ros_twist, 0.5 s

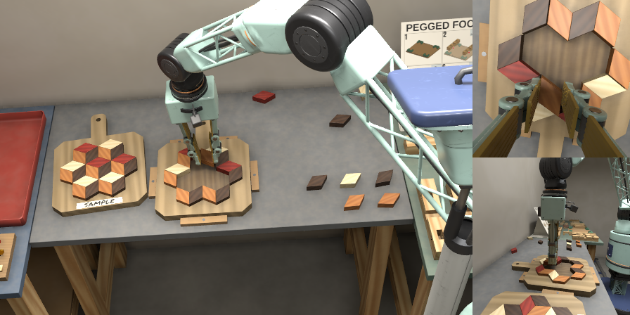R 604 654 868, -1 -7 -100, 0 100 -7, 33. Base. Camera -634 521 2285, 65 3 -76, -3 -100 -6

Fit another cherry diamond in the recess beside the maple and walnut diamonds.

twist: {linear: {x: 0.009, y: 0.004, z: -0.026}, angular: {x: -0.20, y: -0.01, z: -0.01}}
gripper: {position: 0.046}
cmd_vel: {linear: {x: 0.000, y: 0.000}, angular: {z: 0.000}}
